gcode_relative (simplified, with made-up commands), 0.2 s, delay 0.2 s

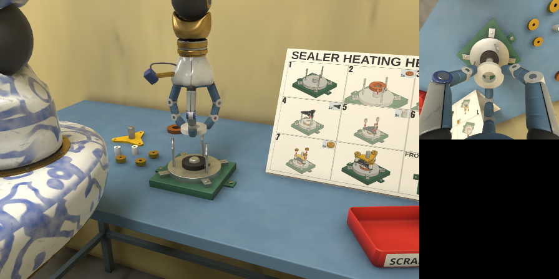R 377 -149 129, 0 0 -100, 94 34 0, 48, tips 0 -32 147, 28 16 146, -28 16 147. Base. Camera -280 -458 404, 85 35 -39, 38 -92 0

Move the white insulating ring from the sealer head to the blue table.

G91 G1 X4.9 Y2.2 Z2.8 A0.0 B0.0 C0.0 S33.6
